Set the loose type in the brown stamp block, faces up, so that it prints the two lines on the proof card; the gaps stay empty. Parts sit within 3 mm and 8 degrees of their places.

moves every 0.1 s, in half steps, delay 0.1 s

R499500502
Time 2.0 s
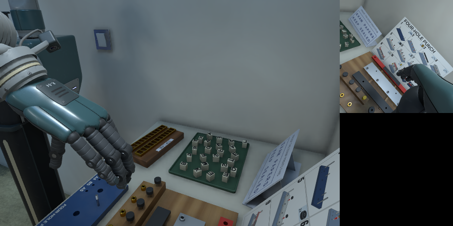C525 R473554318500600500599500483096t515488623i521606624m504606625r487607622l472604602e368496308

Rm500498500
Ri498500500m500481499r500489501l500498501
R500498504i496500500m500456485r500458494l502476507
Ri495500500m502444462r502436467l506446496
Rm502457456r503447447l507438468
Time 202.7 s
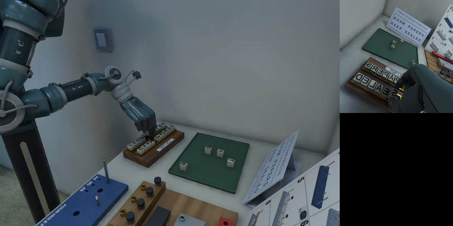C525 R482598422511598514582499442007t515531624i515561625m507545563r490543555l478542551e402550367

R500510500
R500508500
R499508502
hold
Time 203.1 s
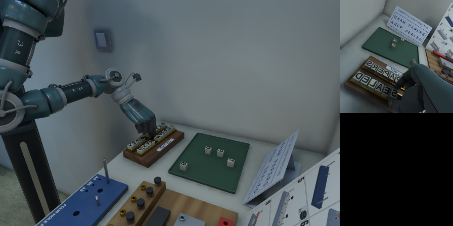C525 R482600422511598514582499442007t515531624i516561625m507545563r490543555l478542551e402550367

hold
hold
Rt501507499i501494499
Rt500499500i500499500
Ri500501500
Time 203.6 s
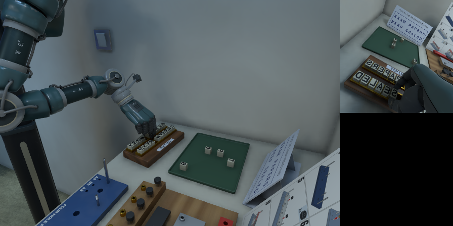C525 R482600422511598514582499442008t515530624i516562625m507545563r490543555l478542551e402550367

Rt500498500i500501500
Rt500499500i500502500
Rt500498500i500503500
Rt500498500
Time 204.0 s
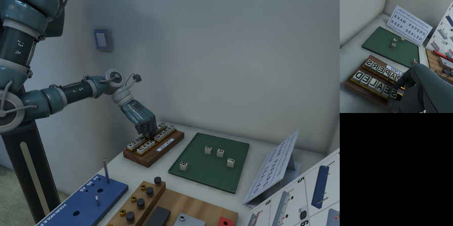C525 R482600422511598514582499442011t515528624i516564625m507545563r490543555l478542551e402550367

hold
Ri500502500m500499505r500499502l500499501
Rt500499500m500499506r500498506l501498505
R499488502r500498505l500499504
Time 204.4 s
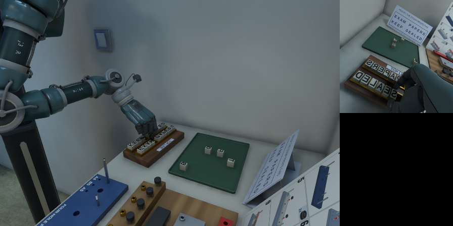C525 R482600422511598514582499442014t515526624i516567625m507544567r490541559l478540554e402550367

R500466500i499501500m499501504r500497504l501499503
R506436497m499501503r500498504l500500502e511500493
R515412490m500500502e524502491
R526408483m500500502l500500502e534506489
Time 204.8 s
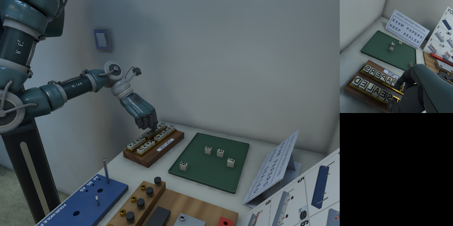C525 R483589421511598514582499442015t515526624i515568625m506545570r490539563l478540556e404550366

R533428478m500500502r500500502e537506491
R530454480499500502500l501500502
R522476485m500500502r500501501
R512490491r500501501
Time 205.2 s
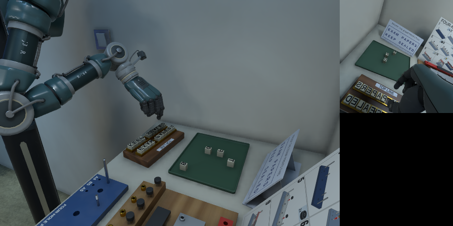C525 R490578416510599514582500442015t515526624i515568625m506544573r490540565l479540558e410551365

R505496498l500500501
Rm500499501l500499501
hold
hold
hold
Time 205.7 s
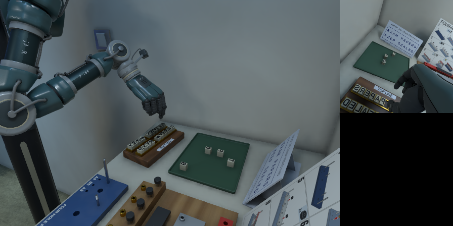C525 R490578416510599514582500442014t515526624i515568625m507543574r490540566l479539559e410552365

hold
hold
R499502502
hold
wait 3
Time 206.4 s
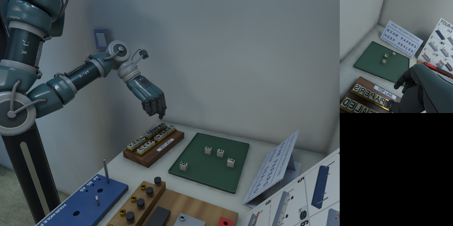C525 R490578416510599514581500442014t515526624i515568625m507543574r490540566l479539559e410551365

hold
hold
hold
hold
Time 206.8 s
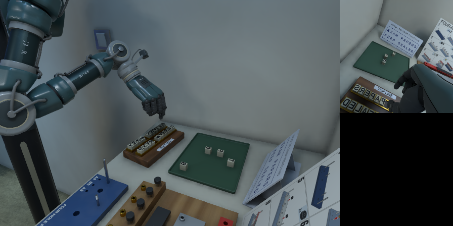C525 R490578416510599514581500442014t515526624i515568625m507543574r490540566l479539559e410551365

hold
hold
hold
hold
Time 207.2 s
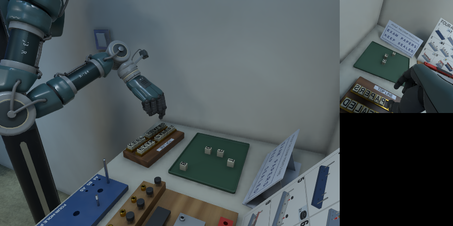C525 R490578416510599514581500442014t515526624i515568625m507543574r490540566l479539559e410551365

done
